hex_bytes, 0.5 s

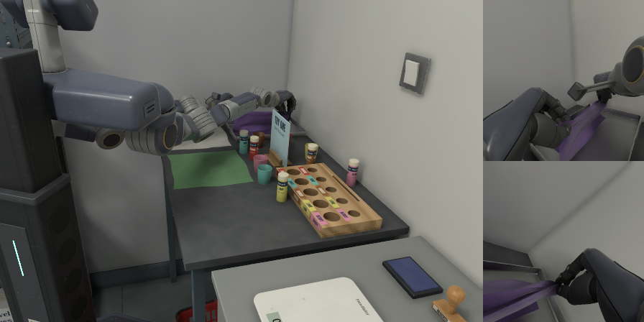R 196 508 1534, 43 81 39, 36 -55 75, 1, tips 13 40 125, 21 52 126, 4 59 124, -13 49 122, -28 51 109. L 4 497 1470, 73 63 25, -18 53 -83, 0, tips 16 -41 122, 21 -56 125, 4 -54 124, -12 -51 122, -28 -52 109. Base. Camera 1451, 1 44 90, 100 -3 0

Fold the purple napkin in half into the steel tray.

7236678BAA027508D2FFF80080080080080080080080080080080080080080080087BA0A8E661E91D78BFEA800800800800800800800800800800800800800800800800800800
